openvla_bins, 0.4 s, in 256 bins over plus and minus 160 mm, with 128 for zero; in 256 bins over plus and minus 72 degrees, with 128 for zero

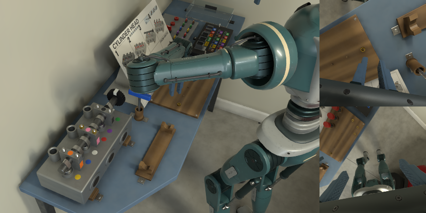R 404 -398 1157, -7 69 72, 88 -29 37, 110. L 61 -60 1245, -7 70 72, -88 30 -37, 23. Base. Camera 942, 7 -69 -72

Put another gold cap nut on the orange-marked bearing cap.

128 128 128 128 128 128 255 142 144 163 129 118 118 54 128 128 128
